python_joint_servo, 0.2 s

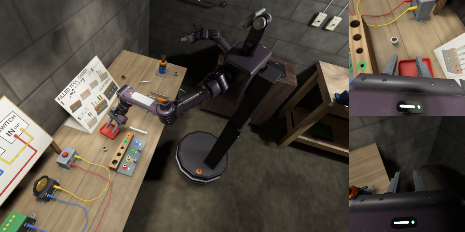R joints 18 34 -4 107 -45 -53 -116, 643 -279 220, 83 3 -56, 3 -100 -1, 30. L joints 45 72 -56 75 -74 -54 -3, 441 661 89, 0 70 -71, 100 2 2, 44. Torso joints 796. Base. Camera -160 976 1100, 31 -52 -79, -76 -64 13
right.servo_j([0.312, 0.594, -0.062, 1.872, -0.784, -0.927, -2.029])
right.gripper.move(0.030)
left.servo_j([0.788, 1.259, -0.978, 1.304, -1.294, -0.941, -0.049])
left.gripper.move(0.044)
torso.move(0.796)
base.move(0.000, 0.000, 0.000)

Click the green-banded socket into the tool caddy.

left.servo_j([0.809, 1.183, -0.957, 1.142, -1.374, -0.962, 0.036])
